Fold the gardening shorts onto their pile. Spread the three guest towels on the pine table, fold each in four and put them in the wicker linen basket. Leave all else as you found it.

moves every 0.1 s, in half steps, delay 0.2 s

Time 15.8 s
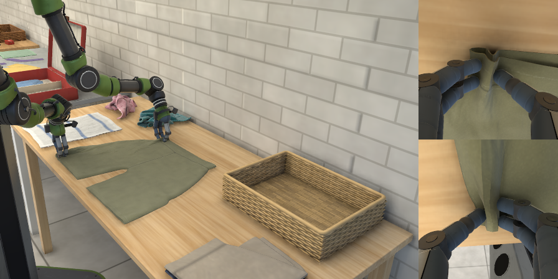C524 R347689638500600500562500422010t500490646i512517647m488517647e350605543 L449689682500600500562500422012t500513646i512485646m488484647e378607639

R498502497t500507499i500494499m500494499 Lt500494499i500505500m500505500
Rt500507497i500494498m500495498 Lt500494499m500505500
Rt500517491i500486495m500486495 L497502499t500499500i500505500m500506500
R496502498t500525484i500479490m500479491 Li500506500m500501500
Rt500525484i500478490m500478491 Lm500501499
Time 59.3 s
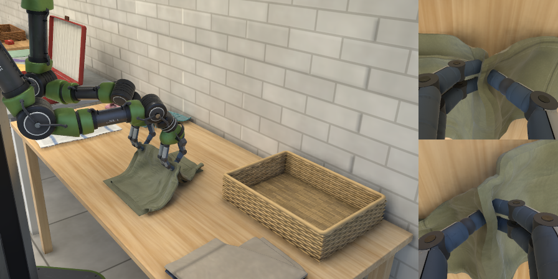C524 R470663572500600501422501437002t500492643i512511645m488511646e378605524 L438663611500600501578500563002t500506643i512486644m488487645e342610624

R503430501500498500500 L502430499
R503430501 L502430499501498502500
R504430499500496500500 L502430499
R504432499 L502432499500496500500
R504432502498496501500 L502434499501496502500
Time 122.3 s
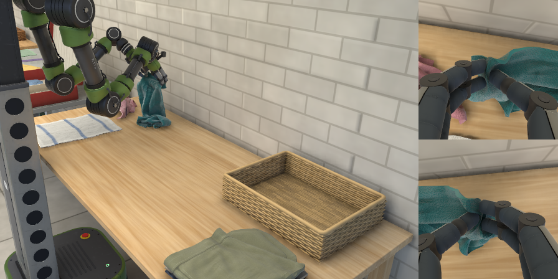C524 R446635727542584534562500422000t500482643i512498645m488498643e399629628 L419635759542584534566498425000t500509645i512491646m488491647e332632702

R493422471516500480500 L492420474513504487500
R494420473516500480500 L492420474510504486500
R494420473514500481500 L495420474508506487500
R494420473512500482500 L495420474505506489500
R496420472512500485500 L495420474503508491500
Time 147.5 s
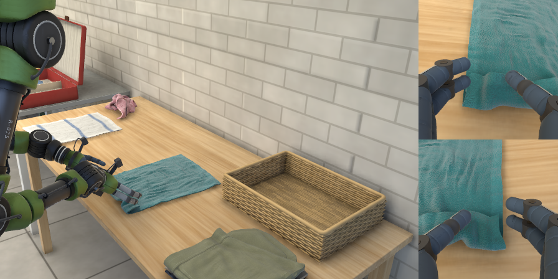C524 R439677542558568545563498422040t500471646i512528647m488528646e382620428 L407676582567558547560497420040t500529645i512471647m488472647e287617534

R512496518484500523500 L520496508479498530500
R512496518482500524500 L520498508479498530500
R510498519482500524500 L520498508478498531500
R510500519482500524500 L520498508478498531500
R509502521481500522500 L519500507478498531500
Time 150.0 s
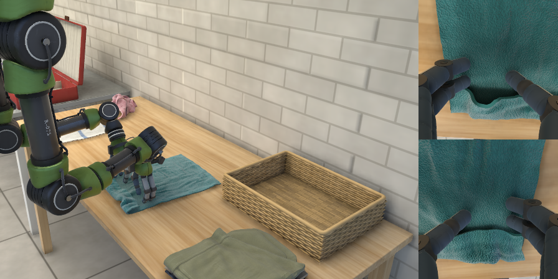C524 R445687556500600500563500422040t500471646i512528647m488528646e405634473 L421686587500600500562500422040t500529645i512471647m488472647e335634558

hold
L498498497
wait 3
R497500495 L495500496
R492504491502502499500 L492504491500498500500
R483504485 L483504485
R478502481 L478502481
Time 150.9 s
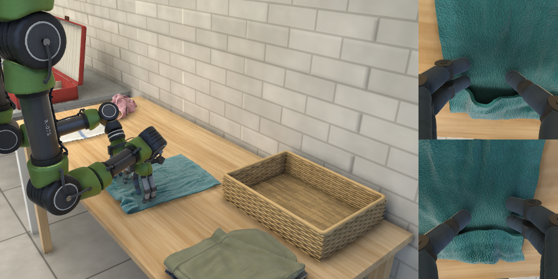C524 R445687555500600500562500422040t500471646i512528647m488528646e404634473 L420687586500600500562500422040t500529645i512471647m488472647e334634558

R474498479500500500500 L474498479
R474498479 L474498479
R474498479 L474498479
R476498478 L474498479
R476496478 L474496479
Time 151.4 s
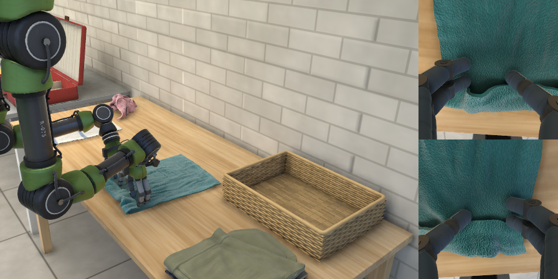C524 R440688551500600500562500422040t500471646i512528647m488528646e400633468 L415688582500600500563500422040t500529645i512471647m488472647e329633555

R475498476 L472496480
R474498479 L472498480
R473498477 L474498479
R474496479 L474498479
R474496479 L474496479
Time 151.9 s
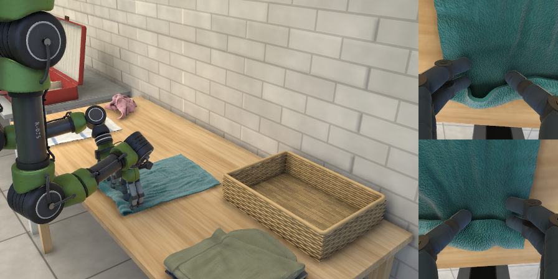C524 R436688547500600500562500422040t500471646i512528647m488528646e397633463 L411688578500600500563500422040t500529645i512471647m488472647e324633552

R474498479 L474496479
R477498479 L475498480
R483498485 L481498486
hold
hold
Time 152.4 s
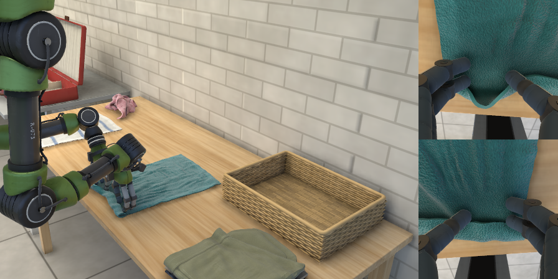C524 R431688543500600500562500422040t500471646i512528647m488528646e394632458 L406687574500600500563500422040t500529645i512471647m488472647e318631550

hold
hold
R492496491 L491498494
R482496483 L484498487
R475496476 L476498482
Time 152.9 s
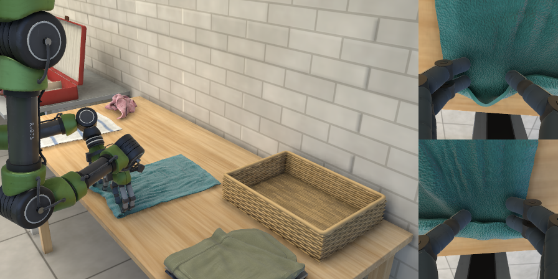C524 R430688542500600500562500422040t500471646i512528647m488528646e393632456 L404688574500600500563500422040t500529645i512471647m488472647e316631549

R472498475 L475496480
R473498477 L474496481
R474498479 L475498480
R473498477 L475498480499502498500
R475496476 L475496480
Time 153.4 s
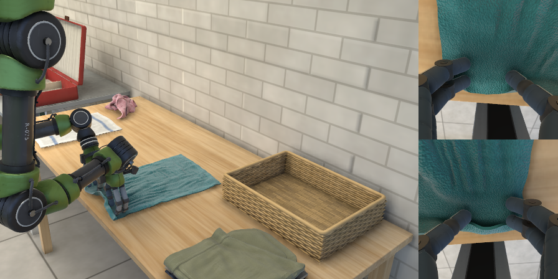C524 R425688538500600500562500422040t500471646i512528647m488528646e391631452 L400687570500600500563500422040t500529645i512471647m488472647e312630547

R476486478 L475488483
R481476482 L477476487502500499500
R491460487503498498500 L483460497505500497500
R503448491506500494500 L489448505507500493500
R512440492508500490500 L493440512508500490500
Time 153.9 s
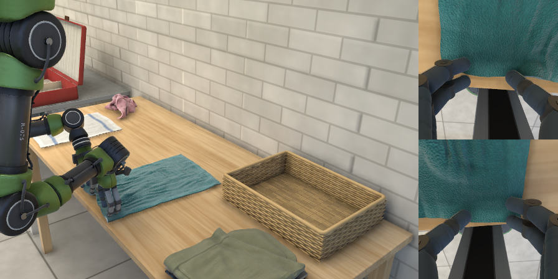C524 R420684534501600501562500422040t500471646i512528647m488528646e388628445 L395684567501600501562500422040t500529645i512471647m488472647e305627545

R512440492508500490500 L494440513508500490500
R508456495506500491500 L497456509
hold
L498492501502500499500
hold
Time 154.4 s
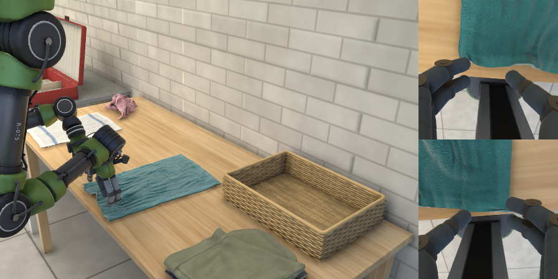C524 R422675532507600506562500422040t500471646i512528647m488528646e386627442 L394675569507600505562500422040t500529645i512471647m488472647e302626542

hold
hold
B501502500
B503506500
B505512500
B508520500
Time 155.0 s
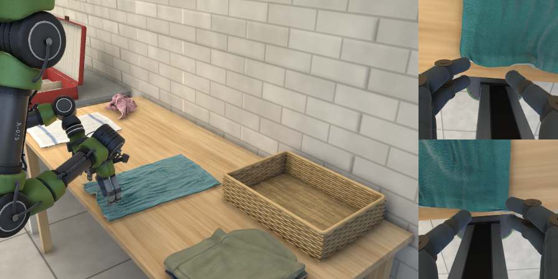C524 R422674533507600506562500422040t500471646i512528647m488528646e385627443 L394674570507600506562500422040t500529645i512471647m488472647e302626543

B512527500
B515533501
B517538501
B519544500
B521549500
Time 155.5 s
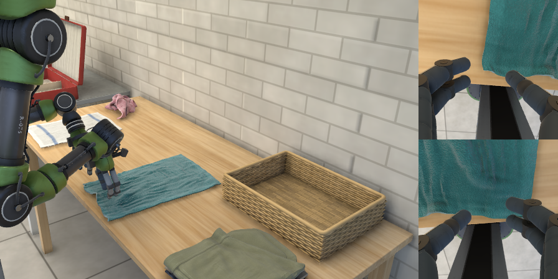C524 R418674547507600506562500422040t500471646i512528647m488528646e382627459 L390674584507600506562500422040t500529645i512471647m488472647e298626559

B523553501
B525556501
B526560500
B527563500
B528565501
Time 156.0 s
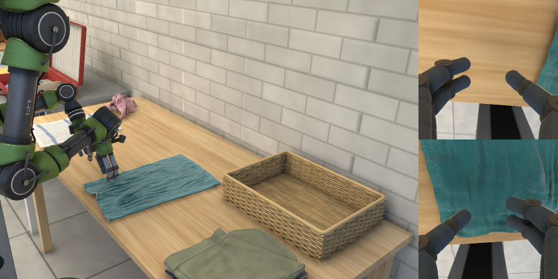C524 R411674576507600506563500422040t500471646i512528647m488528646e374627490 L382674613507600506562500422040t500529645i512471647m488472647e290626590

B529566501
B529567501
B529567501
B529566501
B528564500
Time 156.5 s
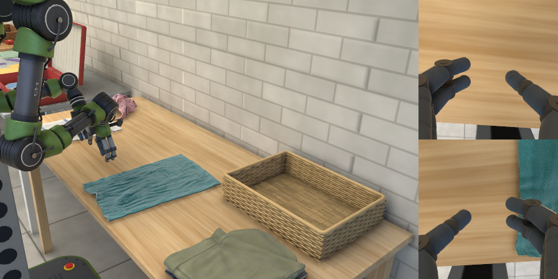C524 R401674614507600506563500422040t500471646i512528647m488528646e364627527 L372675651507600506563500422040t500529645i512471647m488472647e280626627

B527562500
B526559501
B524555501
B522551501
B521547500
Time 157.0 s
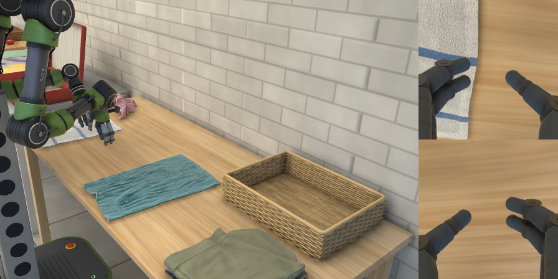C524 R392674650507600505563500422040t500471646i512528647m488528646e355627562 L363675687507600506563500422040t500529645i512471647m488472647e271626661

B519542500
B516536500
B513530501
B510523500
B507517500
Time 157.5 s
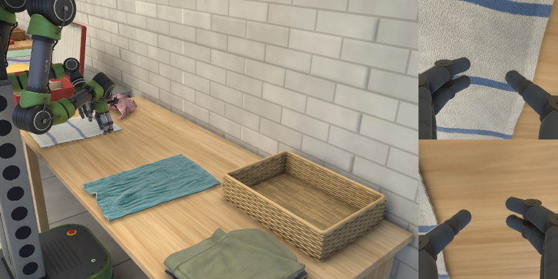C524 R386674673507600505563500422040t500471646i512528647m488528646e350627582 L357675709507600505563500422040t500529645i512471647m488472647e265626681

B504510500
hold
hold
Rt500499500 L501496497t500501500m500499500
R500496507502496499500t500497500i500503500m500503500 L499492510t500503500i500498500m500497500
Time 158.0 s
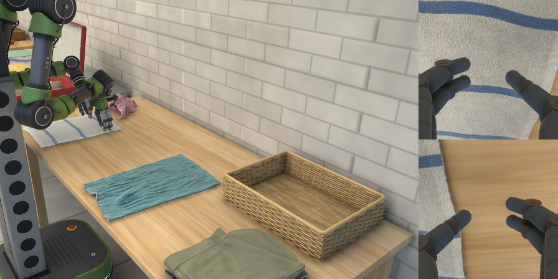C524 R383674681507600505563500422040t500471646i512528647m488528646e348627590 L355675718507600505563500422040t500529645i512471647m488472647e263626689

R502492521502492499500 L500488526
R503490534503488498500 L502482544502500499500
R505488544503486498500 L505478554
R508488552504482499500 L508472567503498498500
R508486559506478498500 L509470576505498497500
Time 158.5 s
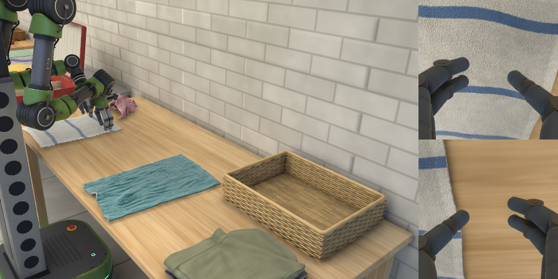C524 R384674684508599507567500425045t500469646i512531647m488531646e351629593 L355673722507600506563500422045t500532645i512470647m488469647e268627688

R508488567506474498500 L512470583507498496500
R508488571505474497500 L513470589
R508490574503472498500 L514472591505500497500
R508490574502472496500 L518474593505500497500
R508492574501470497500 L520480589504500495500
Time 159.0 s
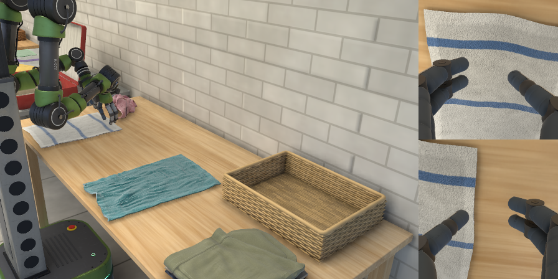C524 R386672698507599512578502438045t500468646i512531647m488531646e358632606 L357667739510599509564501423045t500532645i512470647m488469647e281631691

R508494574501470497500 L523482590504500495500
R507494572501468497500 L524486587504500495500
R507496572499468498500 L527488588
R507496572498468497500 L530492586503498498500
R507500572496466498500 L533494586502496499500
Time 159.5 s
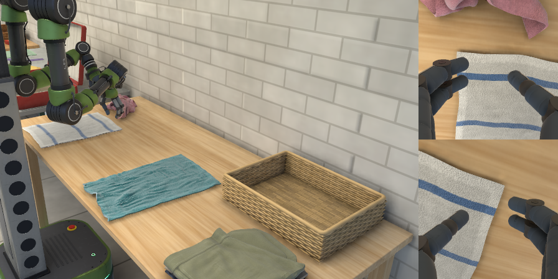C524 R387671714507599514590500457045t500468646i512531647m488531646e367633623 L362664758513598511564500423045t500532645i512470647m488469647e293633702

R505502573496466498500 L534498585
R505506573496466498500 L536498584500496500500
R507508572497466499500 L539500585498498501500
R506512570496468501500 L540502584497498502500
R504514569496468501500 L544504581496500505500
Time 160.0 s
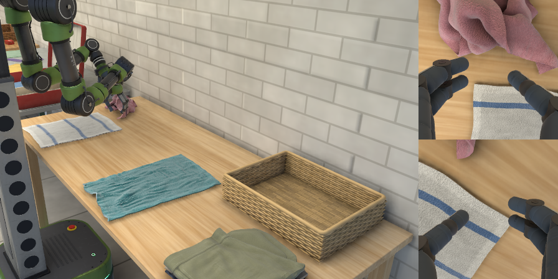C524 R389672728505599512597498477045t500468646i512531647m488531646e372631638 L369664775514598512565500424045t500532645i512470647m488469647e302633714

R505514566496470501500 L543506577494502506500
R505514559496472501500 L541506569496504508500
R504512550496476501500 L536506558496504508500
R502510539496480501500 L531506547497504507500
R501506531498484501500 L523504535496504505500
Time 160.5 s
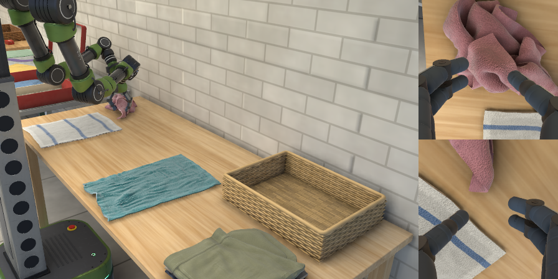C524 R390676744502600509600498502045t500468646i512531647m488531646e379624659 L379666794509599508565500424045t500532645i512470647m488469647e315627734

R501502516498490501500 L515500519
L507498507
R500498500 L502496499500502500500
hold
hold
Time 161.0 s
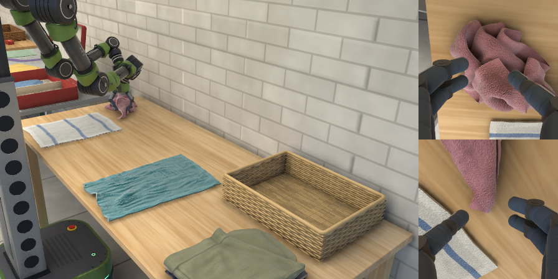C524 R391677749501600507599498511045t500468646i512531647m488531646e380620665 L383667800507600505563500422045t500532645i512470647m488469647e320624740

hold
hold
hold
R499496496
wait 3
R497506499496498501500 L499506491498500504500t500504500i500496500m500496500
R496518501493496500500 L497514485496500508500t500506500i500493500m500494500
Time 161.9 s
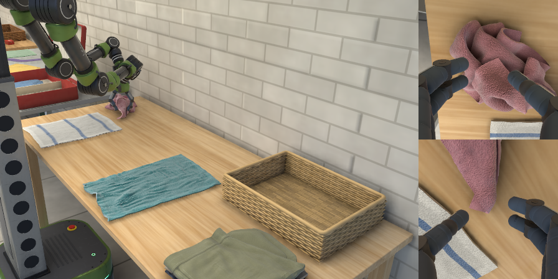C524 R390677749501600507599498511045t500468646i512531647m488531646e380620665 L383667800507600505562500422045t500532645i512470647m488469647e320624740

R492526503488494500500 L497520478492500510500i500494500
R492530503488494500500 L497522478492500510500
R492526503 L498524482
R496522501 L498522489498500504500
R497518499 L497522492
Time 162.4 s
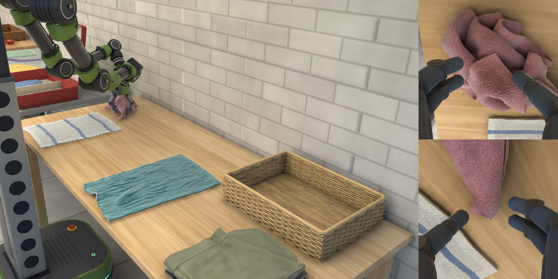C524 R389682750500600501599500515045t500468646i512531647m488531646e381618669 L382671797501600501562500422057t500537645i512464647m488464647e320624740

R498518497 L498522494
R498518497 L498524494
R499518498 L499522496
L498514497
R501504497
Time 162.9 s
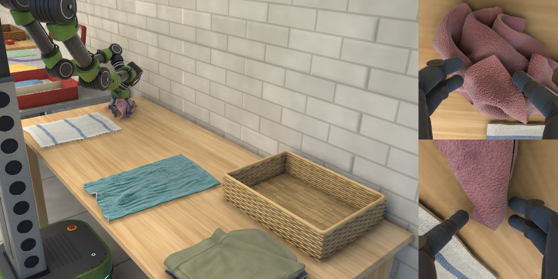C524 R389688750500600500599500515045t500468646i512531647m488531646e381616671 L382677795500600500562500422057t500538645i512463647m488464646e320624739

hold
hold
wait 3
Rt500505500i500495500m500495500 Lt500495500i500505500m500505500
hold
Rt500505500i500495500 Lt500495500i500505500m500505500
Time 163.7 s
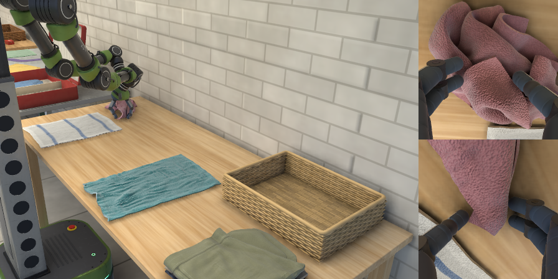C524 R389689750500600500599500515044t500469646i512530647m488530646e381616671 L382678795500600500562500422056t500537645i512464647m488464647e320624739

Rt500505500i500495500m500495500 Lt500495500i500505500m500505500
Rt500505500i500495500m500496500 Lt500495500i500505500m500505500
Rt500505500i500495500m500496500 Lt500495500i500505500m500505500
Rt500505500i500495500m500496500 Lt500495500i500505500m500505500
Rt500505500i500495500m500496500 Lt500495500i500505500m500505500
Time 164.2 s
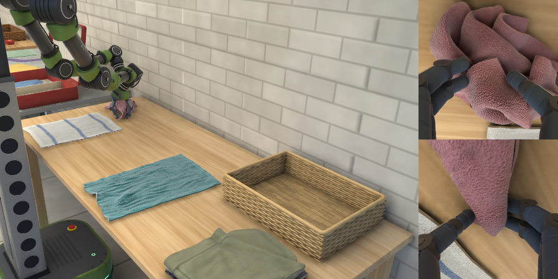C524 R389689750500600500599500515029t500477646i512523647m488523646e381616671 L382678795500600500562500422040t500529646i512472647m488472647e320624739

Rt500505500i500495500m500496500 Lt500495500i500505500m500505500
Rt500505500i500495500m500496500 Lt500495500i500505500m500505500
Rt500505500i500495500m500496500 Lt500495500i500505500m500505500
Rt500505500i500495500m500496500 Lt500495500i500505500m500505500
Rt500506500i500495500m500496500 Lt500495500i500505500m500505500
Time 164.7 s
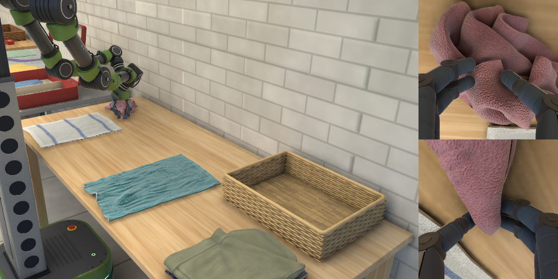C524 R389689750500600500599500515015t500484646i512516647m488518646e381616671 L382678795500600500562500422026t500522646i512479647m488479647e320624739

Rt500506500i500495500m500496500 Lt500495500i500505500m500505500
Rt500506500i500495500m500496500 Lt500495500i500505500m500505500
Rt500506500i500495500m500496500 Lt500495500i500505500m500505500
Rt500506499i500494499m500495500 Lt500495500i500505500m500505500
Rt500507499i500493499m500495500 Lt500495500i500505500m500505500
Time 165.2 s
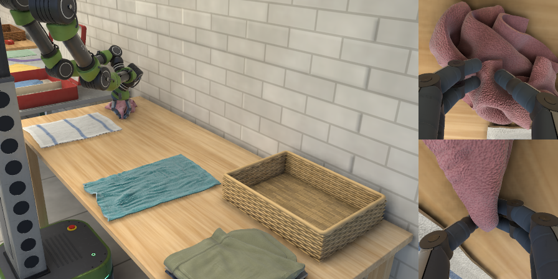C524 R389689750500600500599500515004t500491646i512511647m488513646e381616671 L382678795500600500562500422013t500515646i512485647m488485647e320624739

Rt500503499i500492499m500495500 Lt500495500i500506500m500505500
Ri500497499m500494500 Lt500495500i500506500m500506500
Rm500493499 Lt500494500i500506500m500506500
Rm500493499 Lt500493499i500507499m500507499
Rm500492499 Lt500498499i500508499m500508499
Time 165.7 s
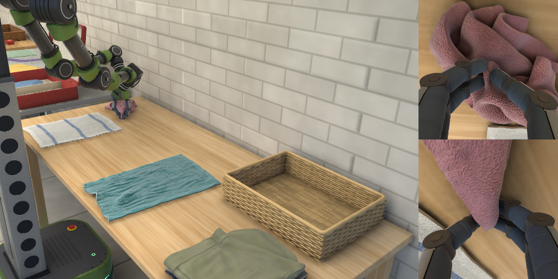C524 R389689750500600500599500515001t500491647i512510648m488509648e381616671 L382678795500600500562500422003t500510646i512491648m488490648e320624739

Rt500510496i500492497m500493497 Lt500496498i500507498m500505498
Rt500520489i500485493m500485492 Lt500485493i500512494m500512494
Rt500529483i500477489m500478488 Lt500474486i500518490m500519490
Rt500530481i500476488m500476487 Lt500467480i500524486m500525486
Lt500469481m500524487
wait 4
R501490497 L501490497502500499500
R499480496500502500500 L501482497
R501470494503504501500 L499470496502500496500
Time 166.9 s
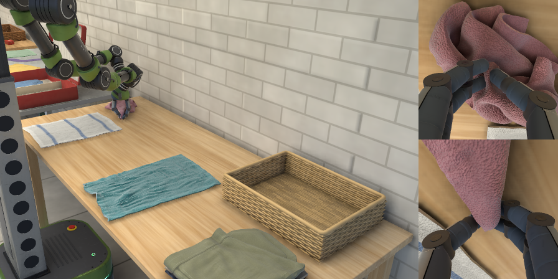C524 R389689750500600500599500515000t500493646i512508647m488508648e381616671 L382678795500600500562500422001t500510646i512492648m488492648e320624739

R501460494504506499500 L499462496504498495500
R504452492504508499500 L497456495507498493500
R506446491506510498500 L497452495507498493500
R507444488506512498500 L497452495508498490500
R507446488508514497500 L498454494508498490500
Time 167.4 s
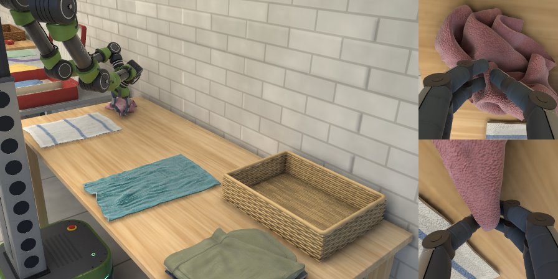C524 R390682750501600502599499511000t500493646i512507647m488508648e380619667 L382672795503600503563500422001t500510646i512492648m488492648e318626737

R510446489508516495500 L497456492510498489500
R511446488510520493500 L497456492510500489500
R516446487512522492500 L495458492510500489500
R520448487513526491500 L493458490510500489500
R523448487514528493500 L494460487510500489500
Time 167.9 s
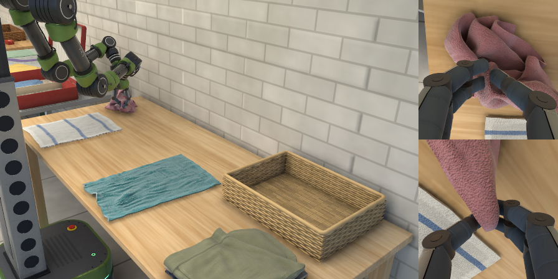C524 R392671748504600508600496499000t500493646i512507647m488508648e379623661 L381663795511599510564500423001t500510646i512492648m488492648e315627733

R526450488514530493500 L493462486508500490500
R527450487514530493500 L493464486508502490500
R527452487516530492500 L490466485508502490500
R529456486514528493500 L490468485506502491500
R528460489514528493500 L491472487506502491500
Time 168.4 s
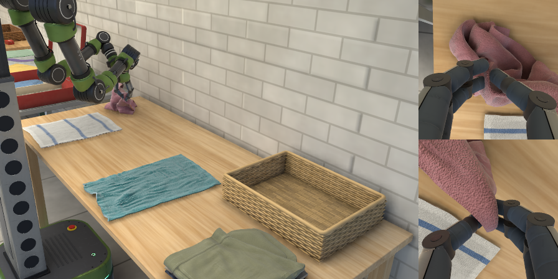C524 R397661746513598517597491478000t500493646i512507647m488508648e378626654 L380656793519597516563500423001t500510646i512492648m488492648e312629729

R524468489513524494500 L494478487
R519474492509518496500 L495484489504502495500
R511482495506512498500 L497488492
R505490497503506498500 L498492497
R501496497502502499500
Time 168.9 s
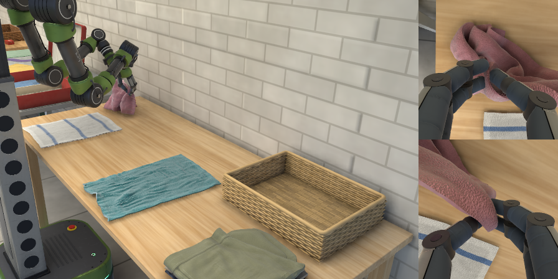C524 R402654744520595523591490461000t500493646i512507647m488508648e377628649 L379651790524595519562500422001t500510646i512492648m488492647e310630727

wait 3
R499496496
hold
hold
R503488498502504499500 L501488497502498496500
R506480498503506498500 L501480497504496495500
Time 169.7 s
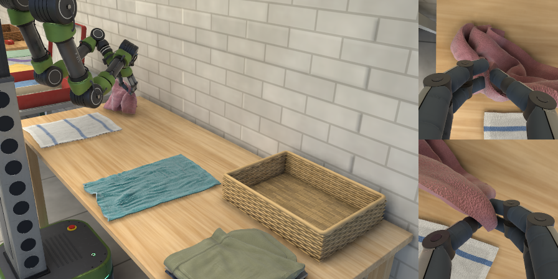C524 R403653744521595523591490459000t500493646i512507647m488508648e377628649 L379651790524595519562500422001t500510646i512492648m488492647e310630727

R509468499507510496500 L501470494506496491500
R513462498508512495500 L501462494508498490500
R516452499511516491500 L503454493508498490500
R521446498512518490500 L504446495510500489500
R522438497514518488500 L506440494511502488500
